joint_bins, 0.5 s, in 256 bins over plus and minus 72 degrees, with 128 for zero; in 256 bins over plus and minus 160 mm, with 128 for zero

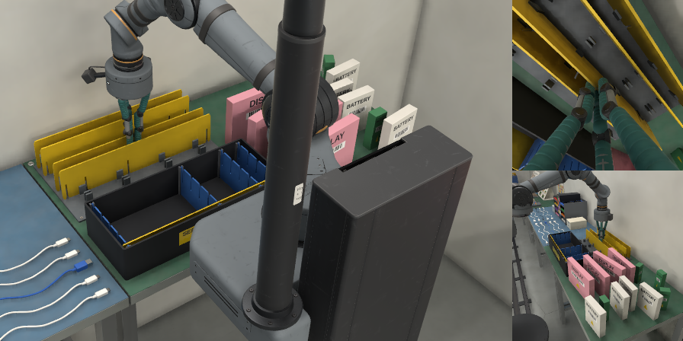R joints 32 -41 63 70 -15 55 85, 653 -4 71, 0 0 -100, 100 0 0, 8. Torso joints 827. Base. Camera -621 689 1187, 59 -49 -64, -60 -80 6

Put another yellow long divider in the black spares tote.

127 129 117 131 125 137 125 0 128 128 128 128
